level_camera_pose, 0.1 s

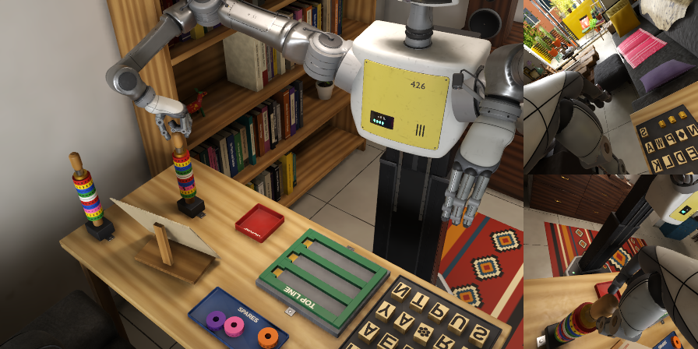R -308 884 1287, 0 100 1, 100 0 10, 23, tips 14 24 134, 16 78 135, 7 47 80, -11 44 71. L 318 651 709, 0 100 0, 55 0 83, 104, tips 9 10 133, 25 -112 135, 6 -113 135, -11 -113 131. Base. Camera 1990, -4 63 77, 100 7 0
R423721572500600501600500510023t500500500i500500500m500500500r500500500 L579663427500600500555500583104t500500500i500500500m500500500r500500500 B500500500

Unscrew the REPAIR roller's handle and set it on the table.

R423721572500600500592500461023
